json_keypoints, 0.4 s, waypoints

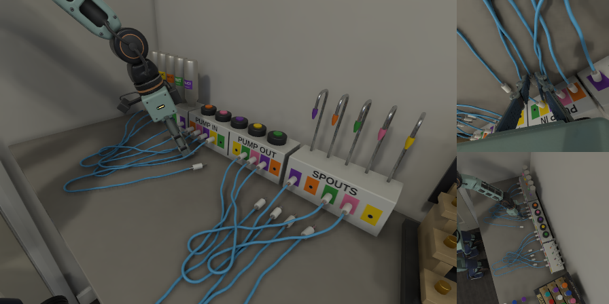R 559 35 895, 33 -16 -93, 45 90 0, 18. Base. Camera 220 -419 1227, 65 56 -52, 68 -74 6
{"arm": {"points": [519.9, 54.6, 1007.0, 550.9, 18.1, 895.3, 567.9, 52.4, 895.4]}, "base": [0.0, 0.0, 0.000]}

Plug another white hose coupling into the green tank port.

{"arm": {"points": [533.3, 48.4, 1006.9, 568.9, 20.1, 895.3, 577.7, 38.0, 895.4]}, "base": [-0.4, -0.1, 0.000]}
